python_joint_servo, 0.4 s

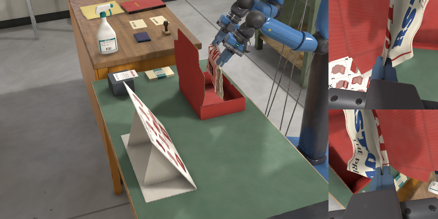R joints -32 -7 128 -20 -88 -48, 460 -75 273, 62 -2 -78, 75 -26 61, 3. L joints -13 -1 122 4 -84 -96, 522 100 270, 57 -19 -80, -75 26 -60, 5. Torso joints 816. Base. Camera 1230 1519 1094, -25 -79 -55, -94 34 -6
right.servo_j([-0.551, -0.124, 2.236, -0.355, -1.529, -0.839])
right.gripper.move(0.003)
left.servo_j([-0.219, -0.014, 2.124, 0.068, -1.467, -1.672])
left.gripper.move(0.005)
torso.move(0.816)
base.move(0.000, 0.000, 0.000)

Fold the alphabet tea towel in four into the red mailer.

right.servo_j([-0.553, -0.116, 2.226, -0.358, -1.531, -0.836])
right.gripper.move(0.000)
left.servo_j([-0.211, -0.010, 2.116, 0.075, -1.464, -1.678])
left.gripper.move(0.006)
base.move(-0.016, -0.019, -0.039)
